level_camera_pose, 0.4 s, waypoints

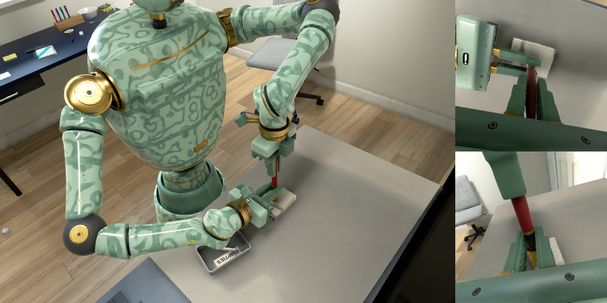R 53 666 554, 72 18 67, 68 1 -73, 13. L 52 591 553, -1 100 0, 68 1 73, 14. Base. Camera 741, -8 68 73, 99 11 0
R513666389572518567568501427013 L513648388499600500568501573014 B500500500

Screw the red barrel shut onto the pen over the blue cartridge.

R513666388572518568569501427008 L513648389499600500576501565009 B500500501
